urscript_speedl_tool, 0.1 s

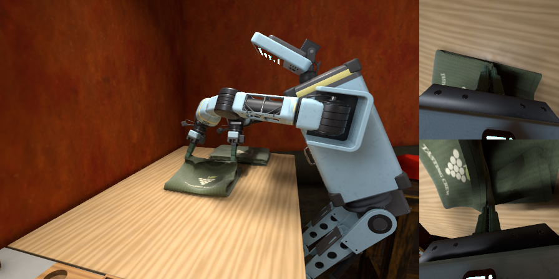R 111 330 1077, -10 94 -31, 29 33 90, 4. L -103 332 1146, -40 90 -16, 29 29 91, 6. Base. Camera 427, 0 21 98, 100 -1 0

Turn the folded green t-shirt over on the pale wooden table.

speedl(in_tool([-0.004, 0.080, 0.020, 0.00, 0.00, 0.00]), a=5) # right
rq_move(253) # right
speedl(in_tool([-0.012, 0.071, 0.025, -0.04, 0.10, -0.02]), a=5) # left
rq_move(255) # left
set_base([0.000, 0.000, 0.00])
